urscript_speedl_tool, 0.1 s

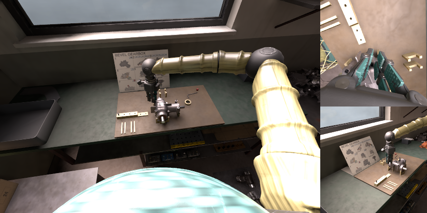R -53 607 601, 0 100 0, 45 0 89, 15. Base. Head -2 49. Camera 734, 0 75 66, 100 0 0

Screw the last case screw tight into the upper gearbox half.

speedl(in_tool([0.100, -0.116, -0.012, -0.06, 0.03, -0.17]), a=5)
rq_move(222)
set_base([0.000, 0.000, 0.00])
set_head([0.00, 0.00])
